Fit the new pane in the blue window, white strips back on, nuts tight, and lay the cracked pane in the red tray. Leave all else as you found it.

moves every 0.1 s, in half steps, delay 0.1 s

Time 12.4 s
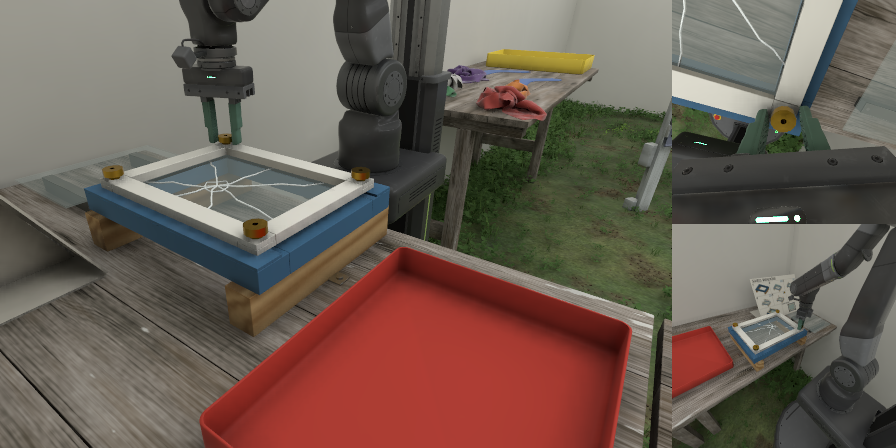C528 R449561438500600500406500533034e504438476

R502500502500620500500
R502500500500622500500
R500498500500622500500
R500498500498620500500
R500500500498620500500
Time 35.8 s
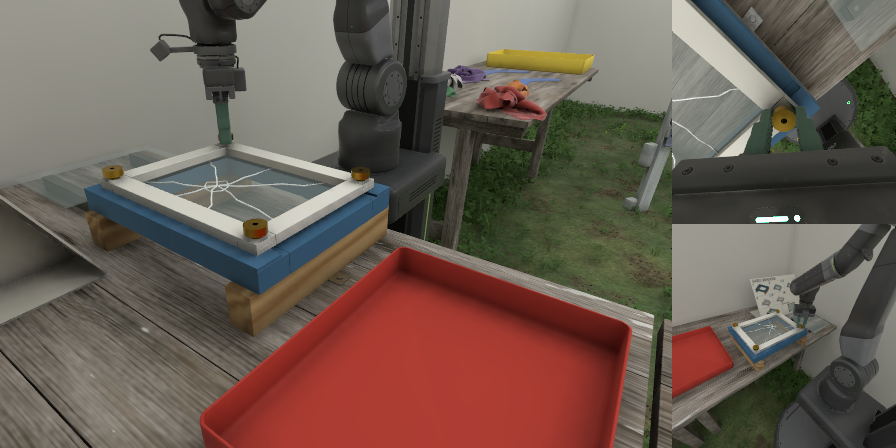C528 R449560438500600500463500593025e505438476

R502496502500380500500
R502496502500380500500
R502496502500380500500
R502494502500380500500
R502494502500380500500
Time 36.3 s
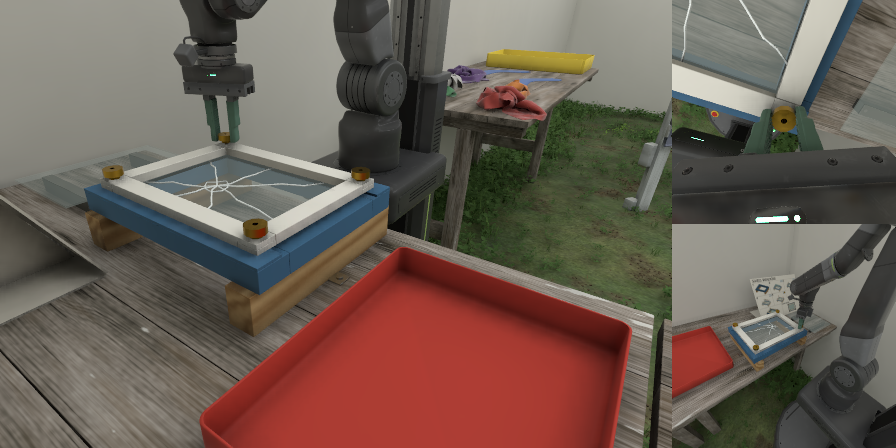C528 R449560438500600500400500507025e505438476

R502494502500380500500
R502494502500380500500
R502494502500380500500
R500494502500380500500
R500492502500380500500
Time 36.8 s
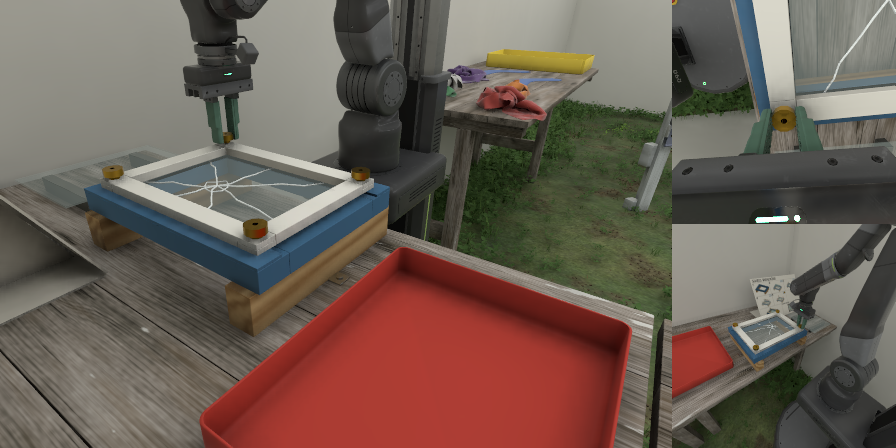C528 R449560438500600500449500414025e505438476

R500492502500378500500
R500492502500378500500
R502498500500388500500
R500500500500430500500
hold
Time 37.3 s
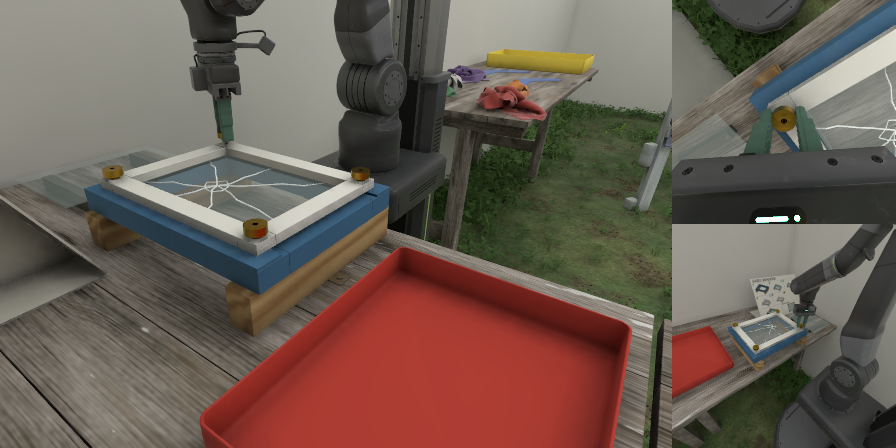C528 R449559438500600500550500413025e505438477

hold
hold
R511476494500510502500
R528456483500524502500
R560464464500552500500
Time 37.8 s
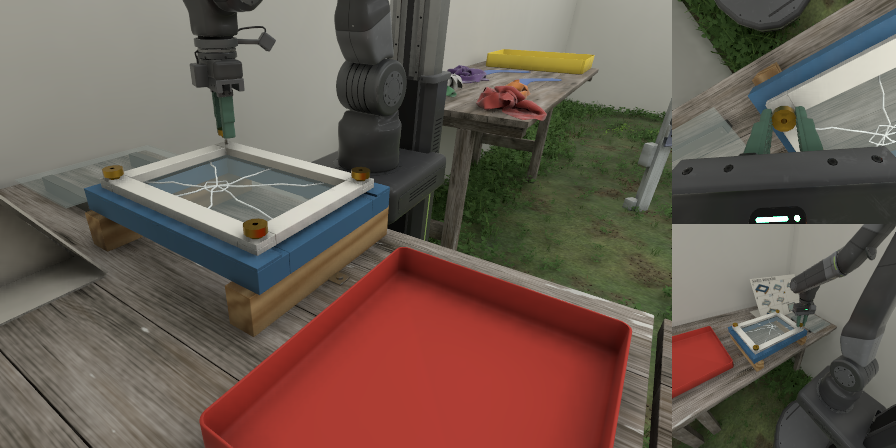C528 R450556437499600500549500413025e507437478

R585486447500580498500
R597498437498592498500
R602500436498594500500
R602500436498596500500
R602500434498596498500
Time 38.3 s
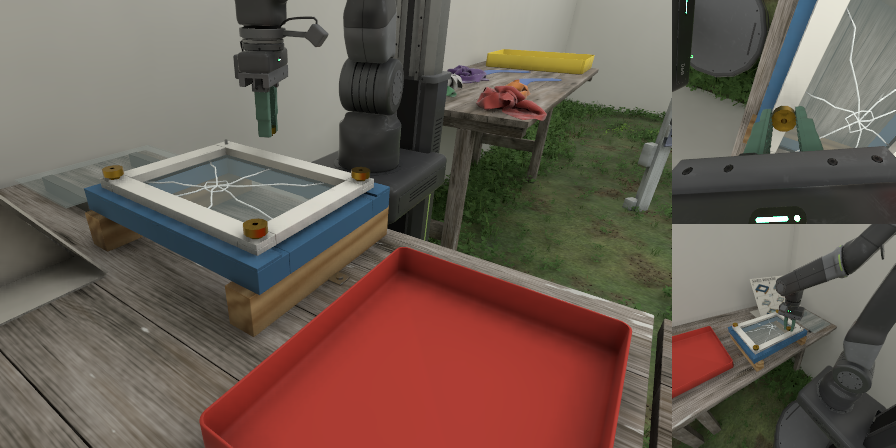C528 R474553422499600500476500403025e515436482

R602500434498596498500
R602500434498598498500
R602500436498598498500
R604500434498598498500
R606500432498600498500
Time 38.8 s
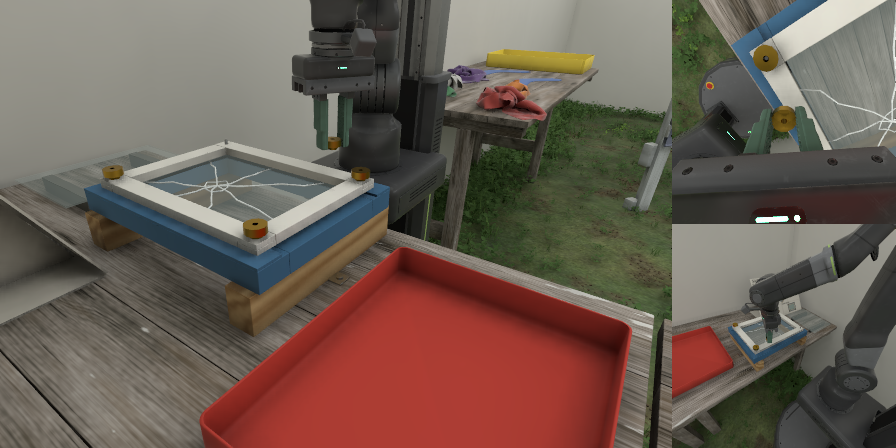C528 R501553405499600500409499459025e518437477

R609502431498604498500
R607512430498602498500
R597540437498592498500
R579570448498578498500
R547602468498548498500
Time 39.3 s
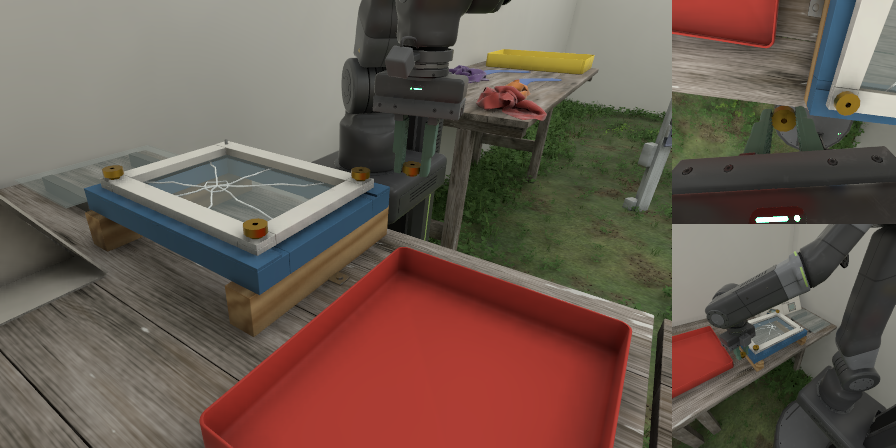C528 R528558388499600500411499545025e526440462

R519616487500520498500
R502604498
R500582500498502500500
R498554502
R497534504
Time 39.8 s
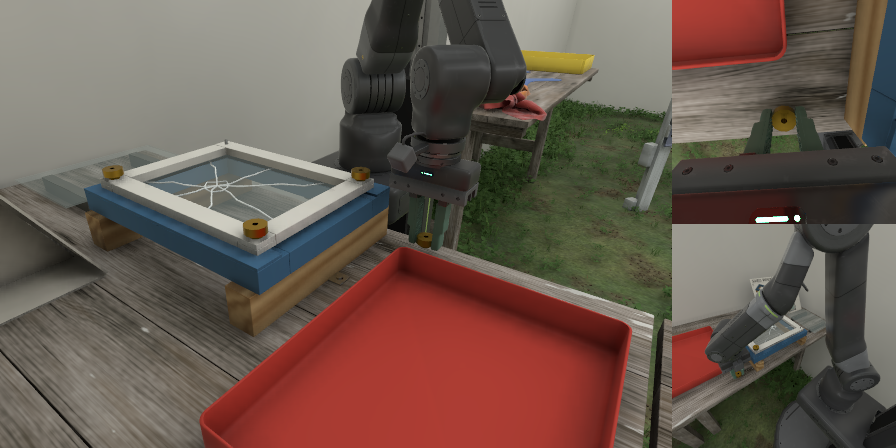C528 R533584384500600500419500559025e534450440

R498514502
hold
hold
R500502502500500500515
hold
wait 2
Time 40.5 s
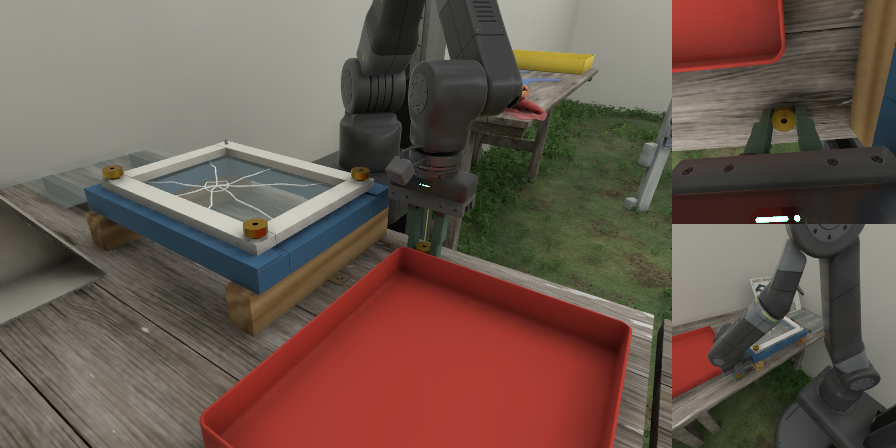C528 R533587384500600500419500559025e535452437

hold
hold
R500492502
R500466502
R498434502
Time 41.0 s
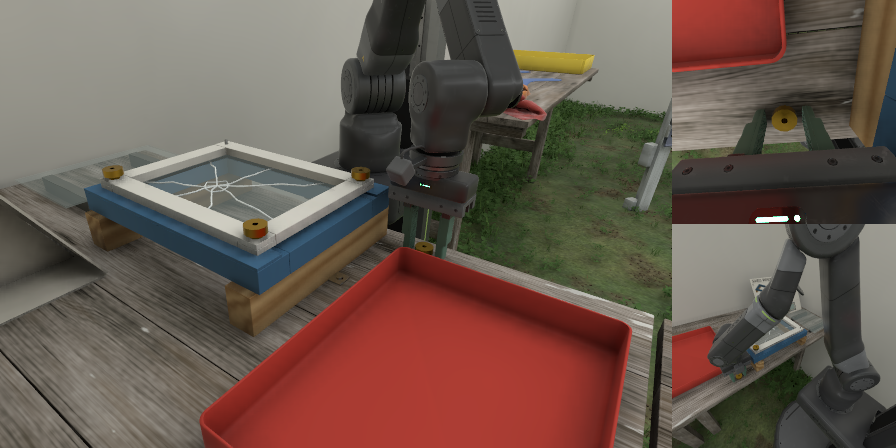C528 R533586385500600500419500558040e535452437

R498400502
R493382503500504500500
R473382505500520500500
R442398507500542498500
R407434509500568498500
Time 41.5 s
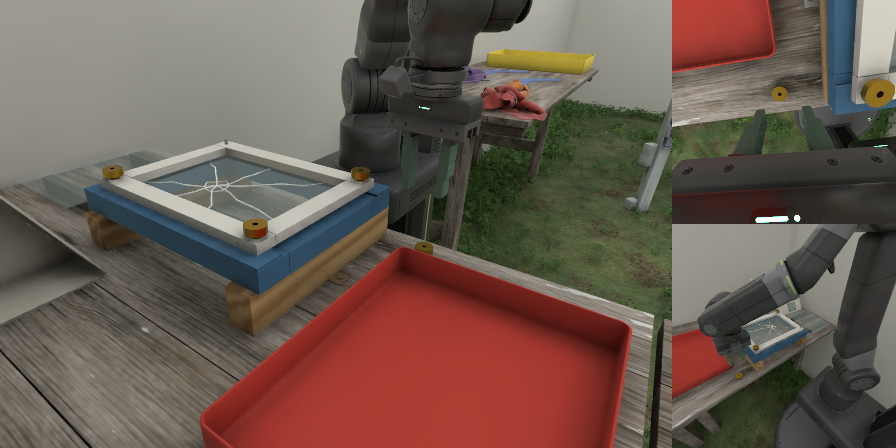C528 R529559385500600499425500566040e529442455

R382470512502586500500
R371492513502594500500
R370498512500596500500
R369500514500596502500
R369500514502596502500
